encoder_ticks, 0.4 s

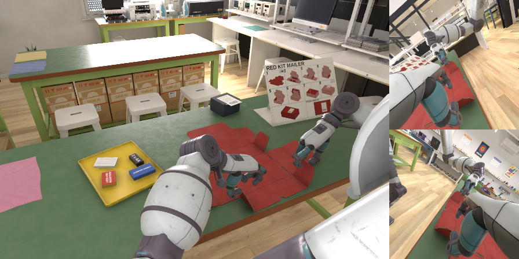R joints 28 37 -6 113 85 -87 -64, 517 -215 68, 1 21 -98, 1 98 21, 24, tips 23 28 129, 25 92 135, 8 54 93. L joints 47 40 -40 115 81 -67 -47, 525 39 68, -1 -22 -98, 1 98 -22, 24, tips 24 -28 129, 25 -91 135, 8 -54 93. Torso joints 467. Base. Camera 54 486 685, 75 -41 -53, -48 -88 -1
2367,2467,1979,3334,3011,1056,1323,24,23,28,129,25,92,135,8,54,93,2581,2502,1594,3353,2967,1288,1512,24,24,-28,129,25,-91,135,8,-54,93,467,0,0,2048

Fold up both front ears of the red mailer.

2360,2410,1961,3323,3011,1084,1311,27,24,25,134,25,92,134,8,54,93,2565,2448,1583,3324,2971,1328,1484,27,24,-25,134,25,-92,135,8,-54,93,466,0,0,2048
